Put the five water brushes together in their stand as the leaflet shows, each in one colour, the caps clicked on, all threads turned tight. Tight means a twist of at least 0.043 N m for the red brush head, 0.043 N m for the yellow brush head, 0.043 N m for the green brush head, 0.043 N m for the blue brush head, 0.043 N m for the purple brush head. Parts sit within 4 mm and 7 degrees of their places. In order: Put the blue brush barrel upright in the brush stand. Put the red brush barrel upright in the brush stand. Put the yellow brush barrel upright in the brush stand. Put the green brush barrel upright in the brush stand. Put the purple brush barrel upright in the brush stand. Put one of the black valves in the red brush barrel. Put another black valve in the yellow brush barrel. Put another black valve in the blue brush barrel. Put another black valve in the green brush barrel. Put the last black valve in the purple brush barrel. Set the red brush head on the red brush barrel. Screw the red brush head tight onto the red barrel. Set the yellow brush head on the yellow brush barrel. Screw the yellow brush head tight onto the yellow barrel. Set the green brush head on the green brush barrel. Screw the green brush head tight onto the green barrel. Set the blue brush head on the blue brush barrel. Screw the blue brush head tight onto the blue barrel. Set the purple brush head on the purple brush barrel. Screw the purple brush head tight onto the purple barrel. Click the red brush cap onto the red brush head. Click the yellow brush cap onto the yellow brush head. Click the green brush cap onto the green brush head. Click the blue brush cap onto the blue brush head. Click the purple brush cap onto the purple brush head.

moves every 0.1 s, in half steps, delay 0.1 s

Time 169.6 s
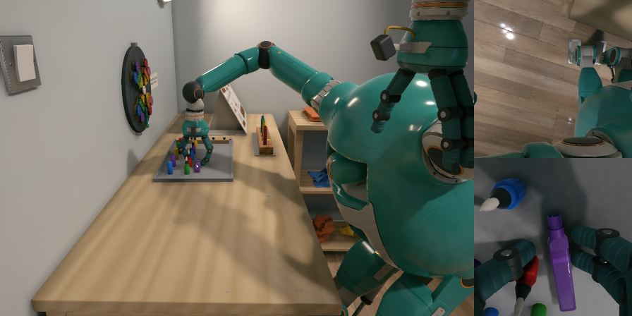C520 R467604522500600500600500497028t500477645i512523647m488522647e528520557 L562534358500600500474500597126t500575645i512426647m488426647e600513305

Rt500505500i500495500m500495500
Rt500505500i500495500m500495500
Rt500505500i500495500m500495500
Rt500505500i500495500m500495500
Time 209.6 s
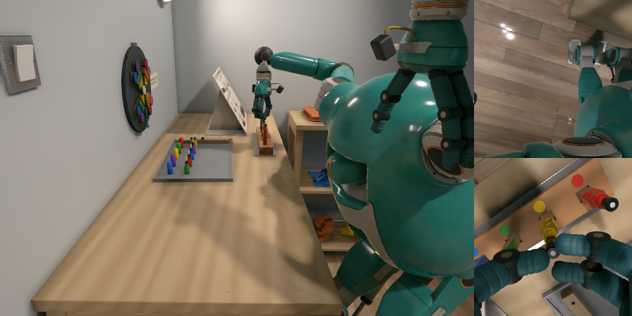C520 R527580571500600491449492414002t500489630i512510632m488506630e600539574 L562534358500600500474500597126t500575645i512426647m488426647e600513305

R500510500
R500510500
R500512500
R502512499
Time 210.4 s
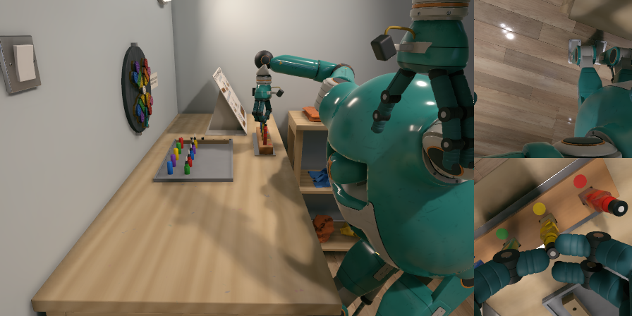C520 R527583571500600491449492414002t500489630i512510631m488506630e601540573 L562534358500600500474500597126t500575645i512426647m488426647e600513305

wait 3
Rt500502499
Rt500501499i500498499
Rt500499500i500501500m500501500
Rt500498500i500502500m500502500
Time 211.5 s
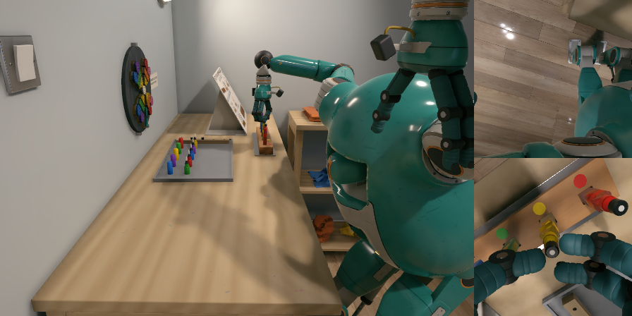C520 R527584571500600491449492414009t500485630i512514632m488509629e601540573 L562534358500600500474500597126t500575645i512426647m488426647e600513305

Rt500499500m500505501
hold
R500498500
R500490500m500501500
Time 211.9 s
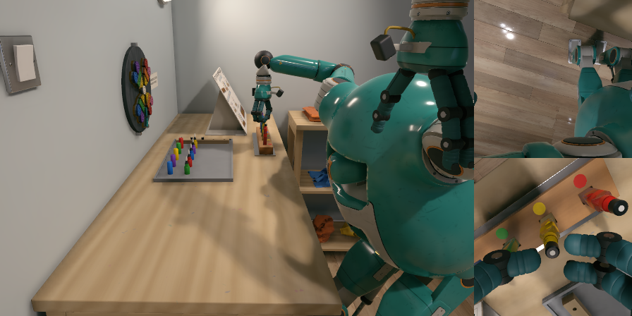C520 R527583571500600491449492414017t500482630i512516631m488516630e601540573 L562534358500600500474500597126t500575645i512426647m488426647e600513305

R498480501500498500500
R482476502500488500500
R460478506500478500500
R438494511503466501500
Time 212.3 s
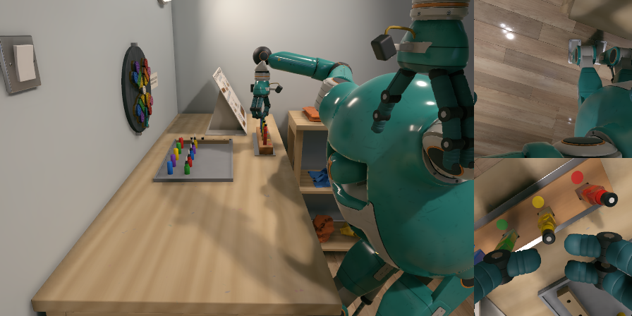C520 R525579572500600491455492411017t500482630i512516631m488516630e599539574 L562534358500600500474500597126t500575645i512426647m488426647e600513305

R424510512503456501500
R418518514503450503500
R418522514503446503500
R422522513501444504500
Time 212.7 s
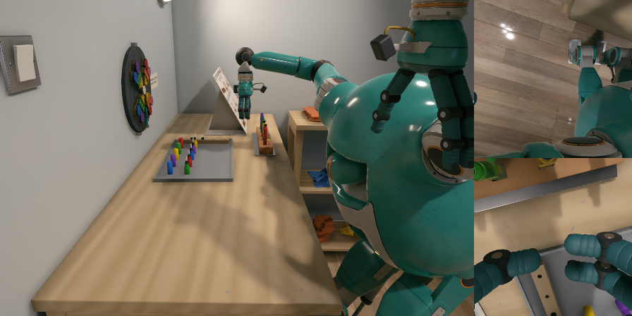C520 R509581575501600493486493401017t500482630i512516631m488516630e583537577 L562534358500600500475500597126t500575645i512426647m488426647e600513305

R426522511501444504500
R426522513502446506500
R426522513501446504500
R426522513499444504500
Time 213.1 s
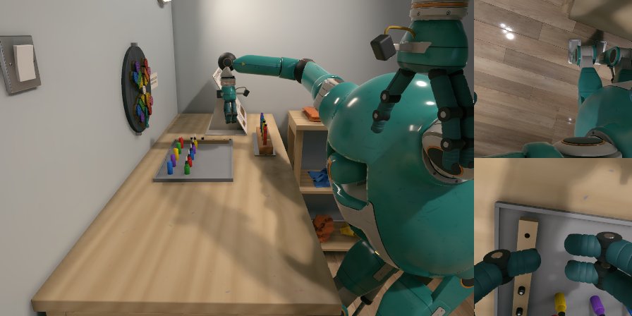C520 R492586577502600495527494404017t500482630i512516631m488516630e567536577 L562534358500600500474500597126t500575645i512426647m488426647e600513305

R422522513499444504500
R420524513500446506500
R419528512500448506500
R434530511501458504500
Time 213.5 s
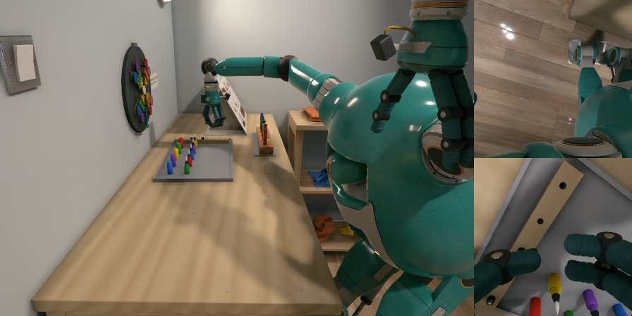C520 R475591580501600494563495423017t500482630i512516631m488516630e551532573 L562534358500600500474500597126t500575645i512426647m488426647e600513305

R448532508501468504500
R468532505499478503500
R486528503499488503500
R496518501501494502500
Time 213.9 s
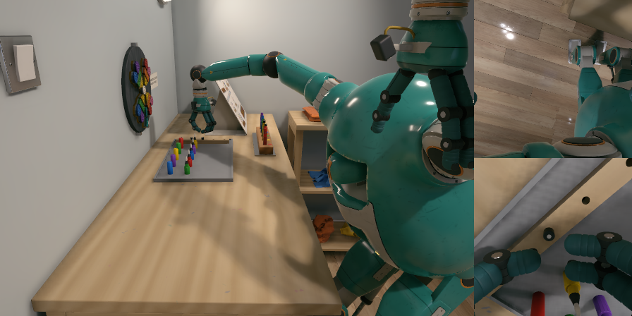C520 R465598582501600495579496439017t500482630i512516631m488516630e537529566 L562534358500600500474500597126t500575645i512426647m488426647e600513305

hold
hold
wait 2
R500502500
R500504500
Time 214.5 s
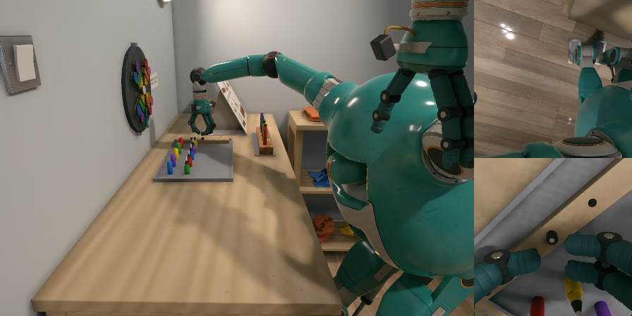C520 R465599582500600495580497440017t500482630i512516631m488516630e536529566 L562534358500600500474500597126t500575645i512426647m488426647e600513305

R500508500
R500512500
R500512500
R500512500
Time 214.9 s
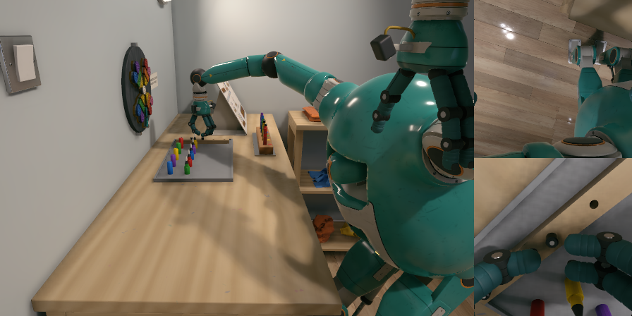C520 R465601582500600495580497440017t500482630i512516631m488516630e536529566 L562534358500600500474500597126t500575645i512426647m488426647e600513305

R500512500
R500512500
R500512500
R502510499
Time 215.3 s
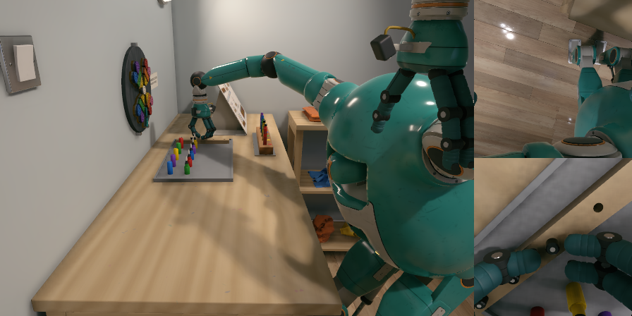C520 R465604582500600495580497440017t500482630i512516631m488516630e535529565 L562534358500600500474500597126t500575645i512426647m488426647e600513305

R500508500
R500500500
hold
hold
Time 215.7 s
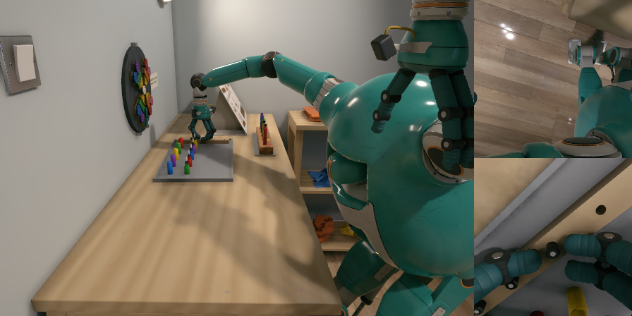C520 R465605582500600495580497440017t500482629i512516631m488516630e535529565 L562534358500600500474500597126t500575645i512426647m488426647e600513305

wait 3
Rt500503500i500497500m500497500
Rt500505500i500495500m500495500
Ri500495500
Rt500504500i500495500m500495500
Rt500503500i500495500m500495500
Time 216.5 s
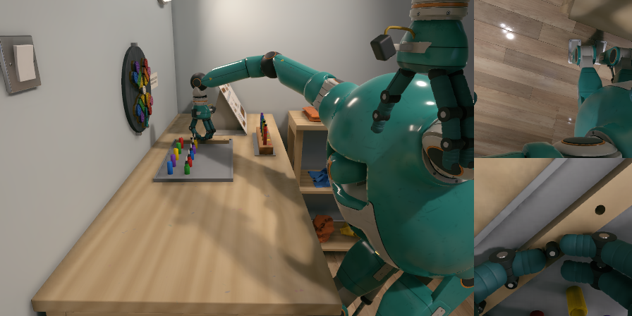C520 R465605582500600495580497440009t500486629i512512631m488513630e535529565 L562534358500600500474500597126t500575645i512426647m488426647e600513305

Rt500503500i500495500m500495500
Rt500498500i500501500m500495500
R500502500t500500499i500499499m500500499
Rt500502498i500497498m500500499
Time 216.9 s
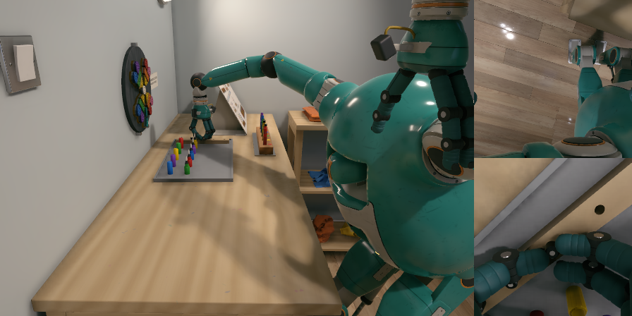C520 R465605582500600495580497440004t500488630i512510631m488507631e535529565 L562534358500600500474500597126t500575645i512426647m488426647e600513305

R500502500t500505498i500495498m500499499
R500502500m500498499
R500504500
Rt500504498i500495498
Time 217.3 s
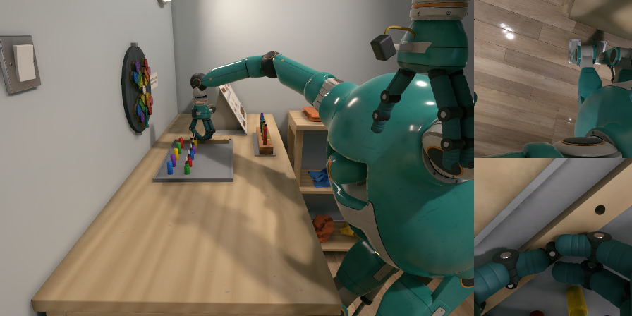C520 R465605582500600495580497440003t500488629i512510631m488506629e535529565 L562534358500600500474500597126t500575645i512426647m488426647e600513305

R500502500
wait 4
R500492500
R500478500
R502460499
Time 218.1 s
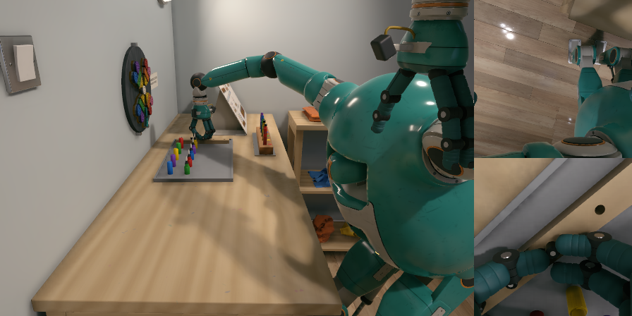C520 R465604582500600495580497440002t500489629i512510631m488505629e535529565 L562534358500600500474500597126t500575645i512426647m488426647e600513305

R506446500t500502499i500495498m500501501
R525434500500496500500i500496498
R547430500499492498500
R567430504499490498500i500495498
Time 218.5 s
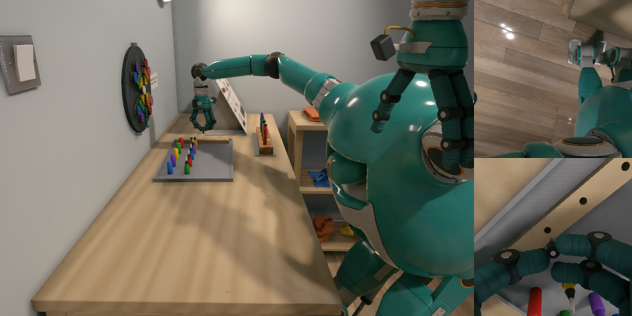C520 R467593582500600495580497441002t500489629i512510631m488506629e540530568 L562534358500600500474500597126t500575645i512426647m488426647e600513305

R578432504500490500500t500503499e575524531
R580430506500490500500t500503498i500495497m500499499
R580426506499492498500t500504498i500494497e557506516
R576422505497494499500e552486509
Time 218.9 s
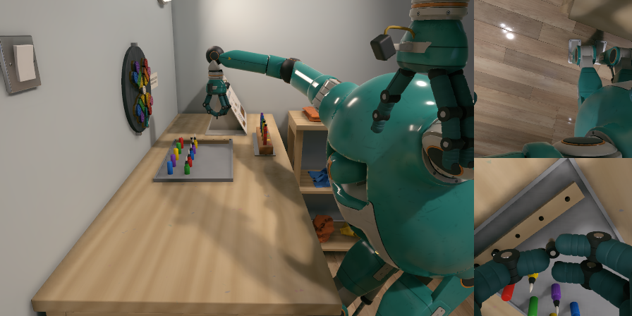C520 R483578583499600495584498446002t500489630i512510632m488506630e556535575 L562534358500600500475500597126t500575645i512426647m488426647e600513305

R572422506499496498500m500499500e548476504
R576426505e552480503
R582436503497498499500e562478501
R592460502e578480500
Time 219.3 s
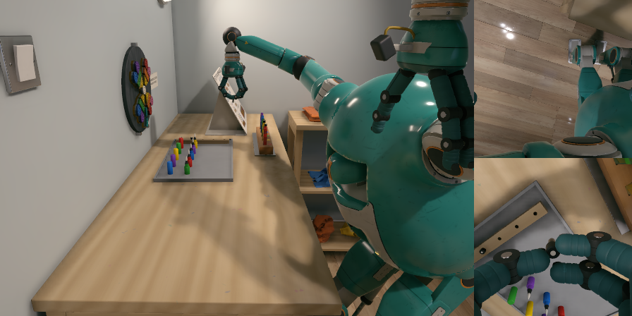C520 R500561584499600495586498449002t500489630i512510632m488505629e568533576 L562534358500600500474500597126t500575645i512426647m488426647e599513305

R599488499e592494497
R592520495e595510494
R576546494e588516490
R554556496t500503498e562516491
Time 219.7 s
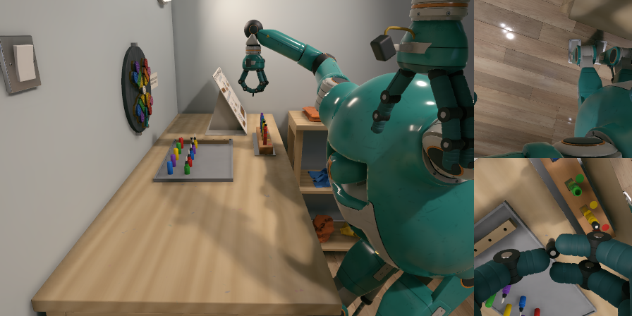C520 R520558584499600495586498449001t500489630i512510632m488505629e587531576 L562534358500600500474500597126t500575645i512426647m488426647e600513305

R531554498i500494496
R515544499
R506534500t500502499i500495497m500501500
R502518499i500496498m500502501
